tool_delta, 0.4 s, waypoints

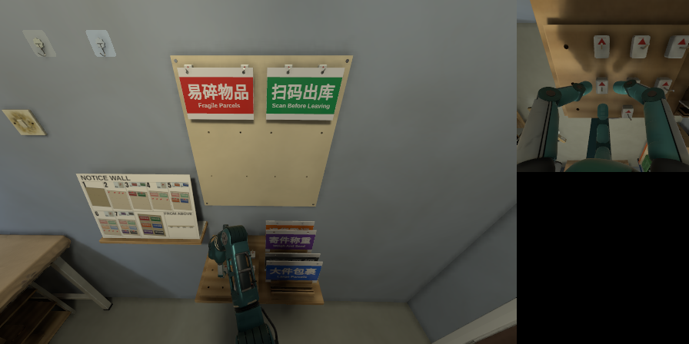R -134 694 376, 0 100 0, 86 0 -51, 38, tips 0 -27 152, 23 13 152, -24 14 152. Base. Head 86 33. Camera 734, 0 54 84, 100 0 0

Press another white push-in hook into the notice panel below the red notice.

R502497521501500501501t500500500i500500500m500500500 B500500500
